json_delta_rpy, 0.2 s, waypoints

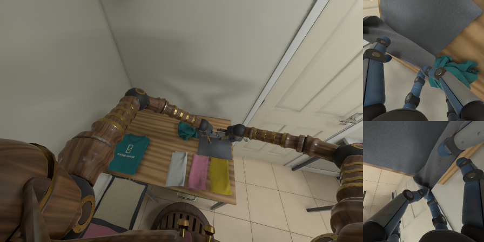R 748 -292 935, 50 -14 -86, 82 -24 51, 0, tips 0 -3 178, 115 0 177, 7 13 184, -116 0 177. L 750 -70 934, 49 -15 -86, -82 24 -51, 0, tips 0 12 182, 116 0 177, 0 -6 182, -116 0 177. Base. Head 11 49. Camera 116 12 1772, 64 12 -76, 18 -98 0

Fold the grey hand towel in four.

{"right": {"position": {"x": -36.3, "y": 1.0, "z": -28.7}, "rotation": {"roll": 0.7, "pitch": 3.5, "yaw": 0.1}, "thumb": {"thumb_x": 0.0, "thumb_y": 11.1, "thumb_z": -6.5}, "index": {"index_x": 0.8, "index_y": 0.0, "index_z": -0.1}, "middle": {"middle_x": -6.5, "middle_y": -27.6, "middle_z": -15.9}, "ring": {"ring_x": 0.0, "ring_y": 0.0, "ring_z": -0.1}}, "left": {"position": {"x": -36.8, "y": 1.8, "z": -28.6}, "rotation": {"roll": 1.2, "pitch": 3.0, "yaw": 0.1}, "thumb": {"thumb_x": 0.0, "thumb_y": -20.8, "thumb_z": -12.0}, "index": {"index_x": 0.4, "index_y": 0.0, "index_z": 0.2}, "middle": {"middle_x": 0.4, "middle_y": 23.8, "middle_z": -13.9}, "ring": {"ring_x": -0.7, "ring_y": 0.0, "ring_z": -0.1}}, "base": {"forward": 0.5, "left": 0.1, "turn_left": 0.0}}
